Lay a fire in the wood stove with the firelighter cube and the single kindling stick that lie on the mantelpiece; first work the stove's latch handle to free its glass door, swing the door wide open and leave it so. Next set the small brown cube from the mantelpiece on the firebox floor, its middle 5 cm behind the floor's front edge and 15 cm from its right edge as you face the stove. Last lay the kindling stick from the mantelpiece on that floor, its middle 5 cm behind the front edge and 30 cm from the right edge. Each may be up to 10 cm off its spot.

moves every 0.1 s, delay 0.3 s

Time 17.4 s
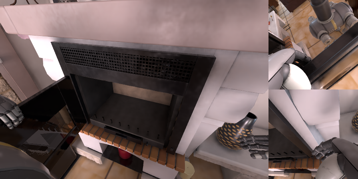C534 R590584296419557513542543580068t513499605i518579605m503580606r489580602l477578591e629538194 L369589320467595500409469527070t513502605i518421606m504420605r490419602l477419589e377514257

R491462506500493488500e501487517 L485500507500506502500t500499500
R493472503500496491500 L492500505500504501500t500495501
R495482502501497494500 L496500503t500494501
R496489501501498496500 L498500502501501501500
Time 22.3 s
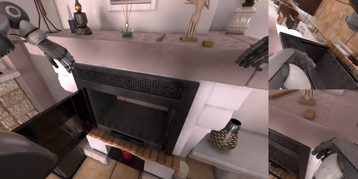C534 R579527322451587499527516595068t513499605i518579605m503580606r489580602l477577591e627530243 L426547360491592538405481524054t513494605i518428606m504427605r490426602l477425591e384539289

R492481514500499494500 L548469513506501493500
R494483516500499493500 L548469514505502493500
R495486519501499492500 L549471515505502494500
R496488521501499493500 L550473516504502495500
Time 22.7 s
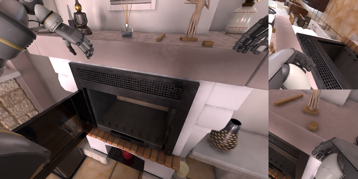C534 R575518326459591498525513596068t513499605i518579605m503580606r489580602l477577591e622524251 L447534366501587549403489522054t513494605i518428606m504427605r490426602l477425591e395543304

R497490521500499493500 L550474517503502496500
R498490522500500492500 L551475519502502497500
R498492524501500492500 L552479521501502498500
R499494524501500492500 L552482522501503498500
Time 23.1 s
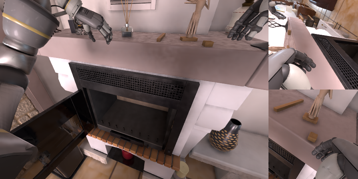C534 R573512334469595498524510596068t513499605i518579605m503580606r489580602l477577591e616517260 L468521373510584554403496524054t513494605i518428606m504427605r490426602l477425591e411540318

R500495524500500492500 L552485523501503498500
R501495523500500492500 L553487523501503499500
R501495524501500491500 L554490523501503499500
R501495523501500491500 L553492522501503499500
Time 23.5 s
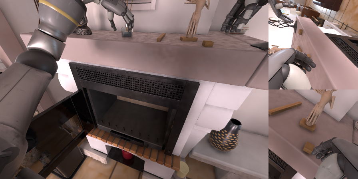C534 R572509344480598499525507597068t513499605i518579605m503580606r489580602l477577591e608512267 L490511382514582555404499527054t513494605i518428606m504427605r490426602l477425591e431532327

R501497520501500493500 L546495518
R501497516501500494500 L537498513501501499500
R501498511501500495500 L527500508
R500499507500500497500 L519500505
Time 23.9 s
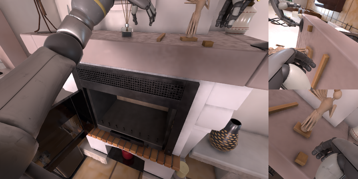C534 R573507354492600499526503597068t513499605i518579605m503580606r489580602l477577591e600507273 L513507392518582555405500532054t513494605i518428606m504427605r490426602l477425591e453522330

R500500504 L510500503501500500500
hold
hold
hold
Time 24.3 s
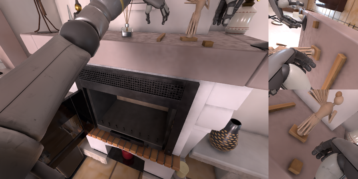C534 R574506359499600499525501597068t513499605i518579605m503580606r489580602l477577591e595505276 L526506396519581555406500533054t513494605i518428606m504427605r490426602l477425591e466515328

hold
R500505503501499499500t500501500i500498500m500499500r500499500l499498501 L503506500499500500500i500501500m500502500r500502500l500503500
R500511507501497499500t500504500i500495500m500495500r500496500l499495501 L506512500t500497500i500504500m500505500r500505500l500506500
R500518510500495500500t500508500i500492500m500492500r500492500 L509517501498501501500t500494500i500508500m500508500r500508500l500509500
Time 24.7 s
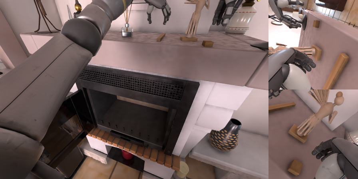C534 R574506359499600499526501597068t513499605i518579605m503580606r489580602l477577591e594505276 L527506396519581556406500533054t513494605i518428606m504427605r490426602l477425591e467515328

R500522511500494500500t500510500i500490500m500490500r500490500l500495500 L510521503498501501500t500491500i500510500m500510500r500510500l500505500
R499524508500495500500t500510500i500495500m500495500r500496500l500496500 L511523504t500491500i500505500m500505500r500505500l500506500
R499524505500496500500t500503500i500495500m500495500r500496500 L508523505499500500500t500497500i500505500m500505500r500505500l500505500
R499520503t500503500m500496500r500496500 L505519505t500497500r500503500
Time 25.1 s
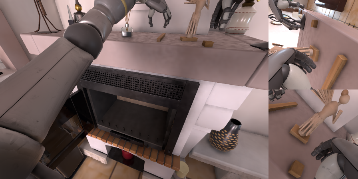C534 R574509361500600500523500597062t513501605i518576605m503577606r489577602l477573592e595507277 L528510396519582555406500533050t513492605i518430606m504430605r490430602l477430592e467517328

R500516501t500504500i500497500m500498500 L503515505t500496499i500504499m500502500
R500512500t501518497i500491499m500495499 L502511504t501483496i500509498m500504499
R500509499t500501500i500499500m500499500 L501508503t500497500i500501500m500501500
R500506500i500502500 L501505502t499503500i500498500
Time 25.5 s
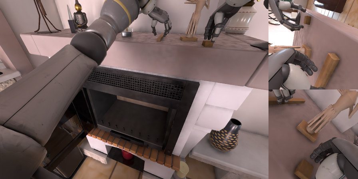C534 R573519364500600500516500599045t513510605i518568605m503568606r489569602l477569592e598513277 L532519398519583553406500534034t513484605i518439606m504438605r490438602l477437592e469523329

R500504500 L500504502t499507501i500495501
Rt500496500m500501500 Li500494501
Rt500498500m500501500 Li501494501
Li501493502
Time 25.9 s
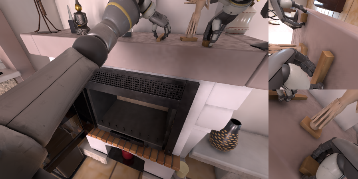C534 R573523364500600500516500599036t513516604i518564605m503565605r489566602l477569592e599515277 L533523399519583553406500534022t513478604i517445604m504441605r490439602l477438592e469524330

Rm500502500 Li501492502
Rt500502500i500499500m500499500r500498500l500499500 Lt500499500i501496501m500502500r500502500l500502500
R501500502t500505500i500495500m500495500r500495500l500496500 L502502502t500495500i500502501m500505500r500505500l500505500
R501499502t500505500m500495500r500495500 L502500502499500501500i500503500r500505500l500505500
Rt500505500i500495500m500495500r500494500l500496500 L501500502i500503500m500505500r500505500l500505500
R500499501t500505500i500496500m500495500r500494500l500496500 Lt500496500i500505500m500505500r500505500l500505500
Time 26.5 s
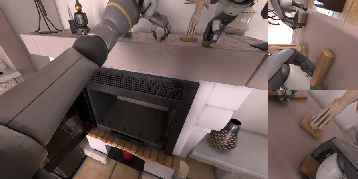C534 R573524364500600501516499599041t513513605i517566605m503566605r489566602l477568592e600515277 L533523400520583553406501534027t513481604i517443605m504441605r490440602l477438592e469524330

Rt500505500i500496500r500494500l500496500 Lm500505500r500505500l500505500
Rt500502500i500496500m500495500r500494500l500496500 Lt500496500i500504500m500505500r500505500l500505500
Rt500504499i500499500m500499500r500497500l500494500 Lt500501500i500506500m500500499r500505500l500505500
Rt501513497i500495499m500498499 Lt500495499i500503499m500502499r500505500l500505500
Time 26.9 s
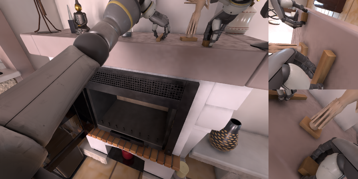C534 R574523365500600500516500599029t513518605i517560605m503560605r489559602l477563592e599515277 L533523400519583552406500534017t513476604i517446605m504447605r490446602l477445592e470523329

R500497499t501521494i500492498m501496498 L499498500t501487496i500506498m500504498
R499493498t501521493i500490497m501494498 L499494499t502478493i500509496m500506498
R498488496t501521494i500488497m500492498r500499500l500499500 L499487496t502482494i500508497
R497484494t501519494l500498500 L498483494t501486496i500507497m500505498
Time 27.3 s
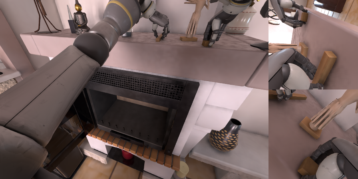C534 R573523365500600500516500599027t513519605i517559605m503559606r489554603l476557592e599515277 L533523400519583552406500534015t513477605i517449606m504449605r490453602l477451592e470523329

R498481493i499487496m500491497 L498482493t501487496i500508497
R498482494t502519494i499487497 L498482494
R498485496 L498485495
R499490497 L499489496
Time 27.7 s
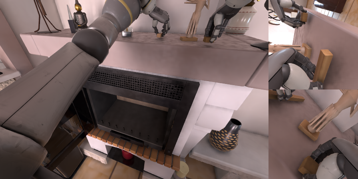C534 R573519363500600500516500599025t513522604i518559605m503559606r489553602l476555592e598512277 L532518399519583552406500534013t513473604i518448605m503448606r490454602l477453592e471520328

R499495498
hold
R500500500
hold
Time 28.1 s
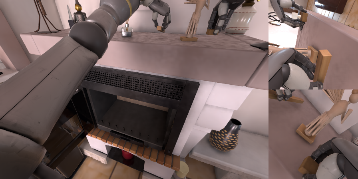C534 R572512361500600500516500599025t513521604i517559606m503559605r489553602l476554592e597509276 L532512396519583552406500534013t513474604i518449605m503449606r490454602l477453592e471516327

L500500500500499500500
L500500499500496500500e492503501
L500500497500492500500
L499501495500487500500
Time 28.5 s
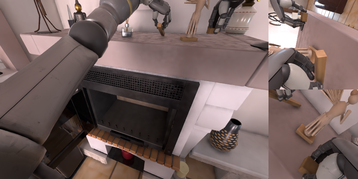C534 R572512361500600500516500599025t513521604i517559606m503559605r489553602l476554592e597509276 L532512396519583552406500534012t513473604i518449605m503450605r490454602l477453592e471516327

L500503493500483500500
L500504492500482500500
L500504492500482500500
L500505492500481500500
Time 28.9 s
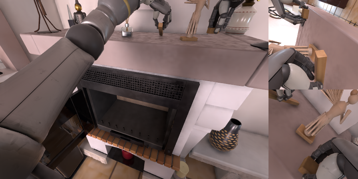C534 R572512361500600500516500599025t513521604i517559606m503559605r489553602l476554592e597508276 L532512395513583554403500523012t513473604i518449605m503450605r490454602l477453592e467519328

L500505493500481500500
L500506493500482500500
L500506493500481500500t502486495i499509497
L500508493500481500500
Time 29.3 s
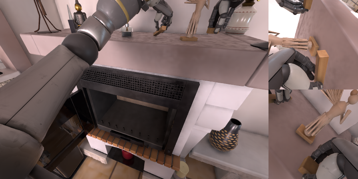C534 R572512361500600500516500599025t513521604i517559606m503559605r489553602l476554592e597508276 L531513392498583556400500496012t513473604i518449605m503450605r490454602l477453592e462523330

L500508493500481500500
L500509493500481500500m500505498
L500509493500482500500
L500509494499486500500
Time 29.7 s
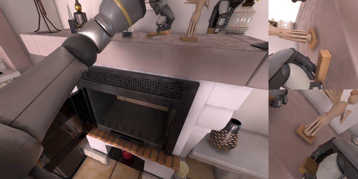C534 R572512361500600500516500599025t513521604i517559606m503559605r489553602l476554592e597508276 L531516389483583553405500469012t513473604i518448605m503449605r490454602l477453592e461525330

L500508496499491500500
L500506498
L500505500500499501500
hold
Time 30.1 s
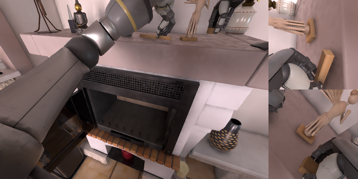C534 R572512361500600500516500599025t513521604i517559606m503559605r489553602l476554592e597508276 L530520386470583547416500446012t513473604i518448605m503450605r490454602l477453592e462526330

L500502500
Lt502484494i499511496m501506498
Lt502482493i499512495
L500500500
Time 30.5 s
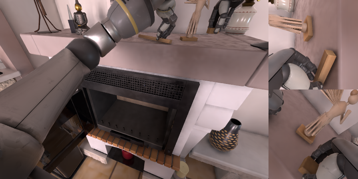C534 R572512361500600500516500599025t513521604i517559606m503559605r489553602l476554592e597508276 L530522385468583546418500443012t513473604i518448605m503450605r490454602l477453592e463526330

hold
hold
hold
L500500500
hold
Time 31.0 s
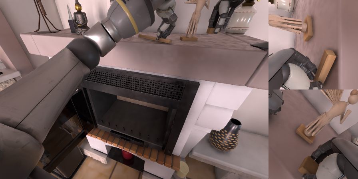C534 R572512361500600500516500599025t513521604i517559606m503559605r489553602l476554592e597508276 L530522385468583546418500443011t513473604i518449605m503450605r490454602l477453592e463526330

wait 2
Rt500519494i500487496 Lt502483494i499512496
Lt501492498i499506498m500503499
L500501500t500501500i500500499m500500501
Li500499500m500499500r500499500l500499500
hold
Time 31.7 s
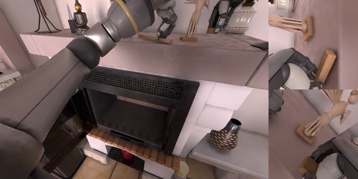C534 R572512361500600500516500599025t513521604i518559606m503559605r489553602l476554592e597508276 L530522385468583546418499443011t513473604i518448605m503449605r490454602l477453592e463526330

Lt500500499i500499500m500498500r500498500l500498500
Rt503520495 Lt500501500i500499500m500497500r500497500l500498500
Lt500505500i500495500m500493500r500494500l500494500
L500501501t500510500i500492500m500488500r500492500l500490500
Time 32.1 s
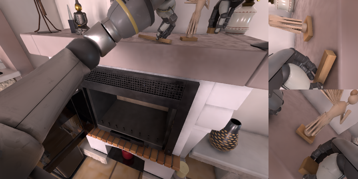C534 R572512361500600500516500599025t512521604i518558605m503559605r489553602l476554592e597508276 L530522385468583546418500443015t513475604i518447605m503449605r490454602l477452592e463526330

Lt500508500m500491500r500488500l499487500
L500500500m500496501l500490500
Lt500501501r500493500l500494500
hold
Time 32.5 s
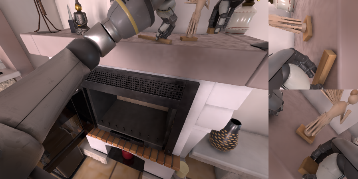C534 R572512361500600500516500599025t513521605i518558605m503558605r489553602l476554592e597508276 L530522385468583546418499443025t513479604i518442605m503442605r490448602l477446592e463526330

hold
L500499500
hold
hold
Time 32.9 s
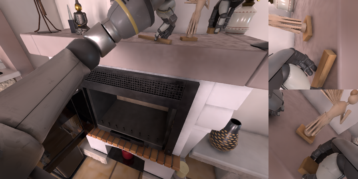C534 R572512361500600500516500599025t513521605i518558605m503558605r489553602l476554592e597508276 L530522385468583546418499443034t512484605i518438605m503438606r490438602l477436592e463526330

L499500502498500498500
L497499505494500496500
L494499508490500493500
L492497510487500491500
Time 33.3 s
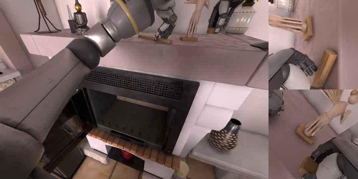C534 R572512361500600500516500599025t513521605i518558605m503558605r489553602l476554592e597508276 L530522385468583546418499443033t513484605i518438605m503438606r490437602l477436592e463526330

L491498511486500490500
L491498511486501490500
L491500512486501490500
L491502512486500491500
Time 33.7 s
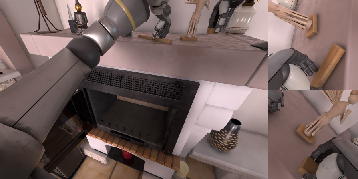C534 R572512361500600500516500599025t513521605i518558605m503558605r489553602l476554592e597508276 L528521388478592532418500443033t513484605i518438605m503438606r490437602l477436592e463526330

L492504510487500492500
L495504508491501494500
L497503505495500497500
L498502502
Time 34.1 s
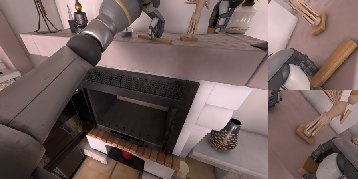C534 R572512361500600500516500599025t513521605i518558605m503558605r489553602l476554592e597508276 L524522393491599512417500444033t513484605i518438605m503438606r490437602l477436592e465524330

L498501501500500500500
hold
Li499500500
hold
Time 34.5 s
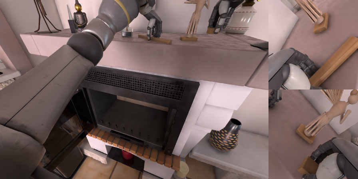C534 R572512361500600500516500599025t513521605i518558605m503558605r489553602l476554592e597508276 L523523394496600505417499444034t513484605i518438605m503438606r490437602l477436592e466523329

Lt500498500m500501500
L499500500500498500500t500494500i500504500m500505500r500504500l500504500
L497500500500496500500t500494500i500505500m500506500r500505500l500505500
L497500499500496500500t500494500m500506500r500505500l500505500
Lt500495500i500505500m500506500r500505500l500505500
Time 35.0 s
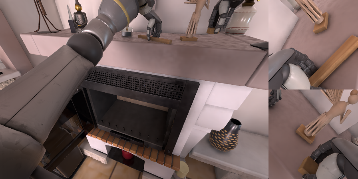C534 R572512361500600500516500599025t513521605i518558605m503558605r489553602l476554592e597508276 L523523394496600506417500444032t513483605i517438605m503438606r490437602l477436592e466523330

Lt500495499i500505500m500506499r500505500l500505500
Lt500495499i500505500m500506499r500505500l500505500
Lt500499500i500505500m500502500r500505500l500505500
Lt500501500i500505500m500501500r500505500l500505500
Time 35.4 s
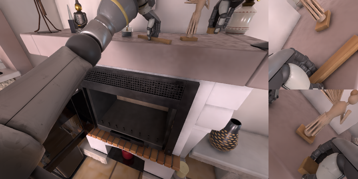C534 R572512361500600500516500599025t513521605i518558605m503558605r489553602l476554592e597508276 L522523394496600505420500441018t513476605i517444605m503446606r490444602l477443592e464524330

Lt500496499i500502499m501502499r500506500l500505500
Lt501486496i500505498m501504498r500504500
L500498500t502477492i500508497m501506498r500503499
L499495499t502477491i500510497m500506498r500504498
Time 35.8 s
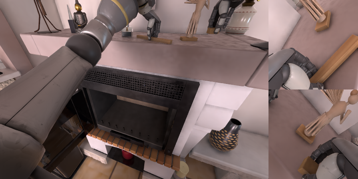C534 R572512361500600500516500599025t513521605i518558605m503558605r489553602l476554592e597508276 L522523394496600505419500441016t513476605i517448606m503448606r490449602l477448592e464524330

Rt503520493 L499490497t501478491i500511496m500507497l500501500
L498485495i499513496
L498482494i499513495
L498481494r501503499
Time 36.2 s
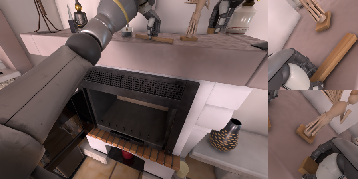C534 R572512361500600500516500599025t513521605i518558605m503558605r489553602l476554592e597508276 L522522394496600505419500441012t514473604i518447606m504449605r489452602l477451592e464523330

L498483495
L498488496
L499493497t499479492
hold
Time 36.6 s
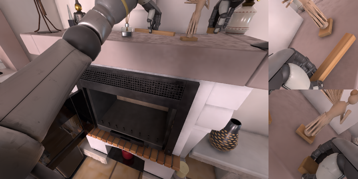C534 R572512361500600500516500599025t514521604i518558605m503558605r489553602l476554592e597508276 L521515392496600505419500441012t514472604i517447605m503449605r489452602l477452592e465519329

Rt501520494 L500499500
hold
hold
R495499496501500500500 L493497500502499500500
R487497489502500500500 L482491499505498500500
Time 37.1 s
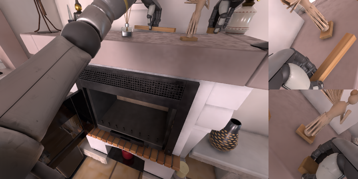C534 R572512361500600500516500599025t514521604i518558605m503558605r489553602l476554592e597508276 L521511390496600505419500441012t514473604i517448605m503449605r490452602l477452592e466516328

R477496480503500499500 L467486496509496499500
R467496472504500499500 L455482491513493499500t498479492i500512496
R462500468504500500500 L447484487515492501500e446513500
R461506468504500500500 L445489483515493502500
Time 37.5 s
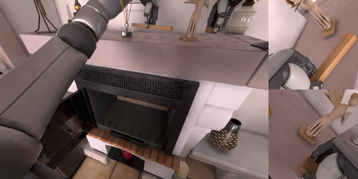C534 R568511358500600502516498599025t514521604i518558605m503558605r489553602l476554592e598509275 L516509390496599510421503439012t514473604i517448605m503449605r490452602l477452592e462517328

R462514472504500500500 L447498480515493502500
R463522477503501500500t500520494 L449508478514493503500
R465530482502501500500 L450516477512494504500
R468537487501501500500 L453522477509494504500
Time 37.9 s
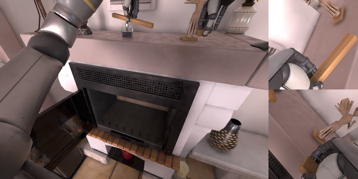C534 R553512345501600509516491598025t514521604i518558605m503558605r489553602l476554592e601508272 L494503385492595531428516433012t514473604i517448605m503449605r490452602l477452592e441523329

R473541492501502500500 L456529478506495503500
R476544496500502500500 L460534479504495503500
R478546499499502500500 L464539482502496502500
R480546501499503500500 L467543484500496502500
